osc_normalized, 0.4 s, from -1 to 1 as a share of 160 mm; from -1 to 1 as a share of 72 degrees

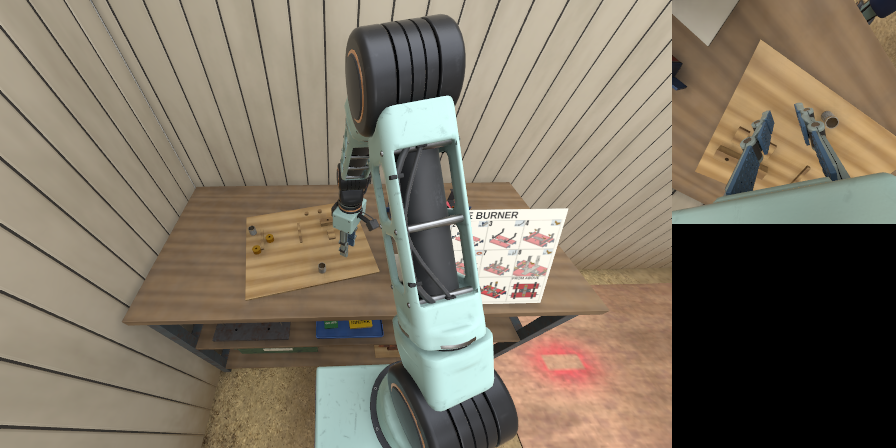R 471 78 87, 0 0 -100, -86 51 0, 38. Base. Head -2 48. Camera -2 132 728, 66 -2 -75, -3 -100 0

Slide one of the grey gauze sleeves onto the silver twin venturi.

[-0.212, 0.433, -0.017, -0.001, 0.000, 0.136, 0.45, 0.000, 0.000, 0.000, 0.000, 0.000]
